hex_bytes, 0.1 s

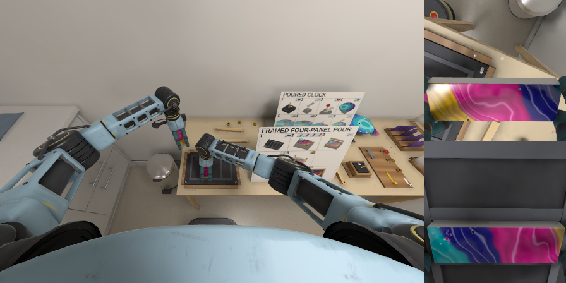R -32 705 294, -4 100 0, 1 0 -100, 112, tips 19 -72 128, 19 74 127, -19 72 127, -19 -72 128. L -159 562 396, 0 100 -1, -40 0 92, 112, tips 18 65 131, 19 -68 130, -19 -68 130, -19 66 131. Base. Head 0 57. Camera 728, 0 84 54, 100 0 0

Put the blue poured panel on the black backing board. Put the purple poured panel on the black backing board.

7FF8007768008008000008008008008007E3807800800800800800800800800800800800800168800800800800800800800800800800800800800800800800800
